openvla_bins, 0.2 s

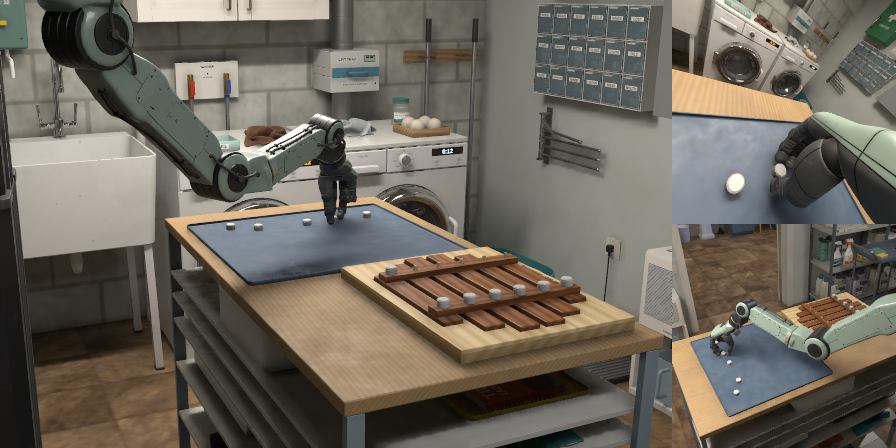R -6 -23 2130, 0 96 27, 30 -25 92, 25, tips 19 34 149, 31 78 150, 8 78 150, -13 49 79. Base. Camera 568, 0 -96 -27

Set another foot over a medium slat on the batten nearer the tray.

128 128 128 128 128 128 48 128 130 128 128 126 128 128 125 128 128 128 128 128 128 128
